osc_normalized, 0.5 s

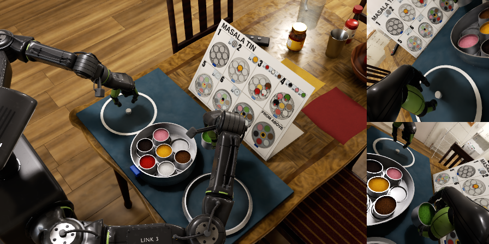R 568 -130 120, 1 0 -100, 42 91 0, 32, tips 15 15 124, 15 80 126, 6 45 63, -10 43 56, -22 42 51. L 464 198 74, 0 0 -100, -94 34 0, 20, tips 15 -22 124, 15 -71 125, 7 -44 74, -10 -40 67, -22 -39 60. Base. Camera 38 -652 1158, 38 48 -79, 77 -63 0

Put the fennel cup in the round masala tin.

[-0.260, 0.413, -0.029, -0.001, 0.003, 0.545, 0.64, 0.000, 0.000, 0.000, 0.000, 0.000, 0.000, 0.000, 0.000, 0.000, 0.000, 0.000, 0.000, 0.000, 0.000, 0.000, -0.001, 0.002, 0.000, 0.000, 0.000, 0.000, 0.57, 0.000, 0.000, 0.000, 0.000, 0.000, 0.000, 0.000, 0.000, 0.000, 0.000, 0.000, 0.000, 0.000, 0.000, 0.000, 0.000, 0.000, 0.000]
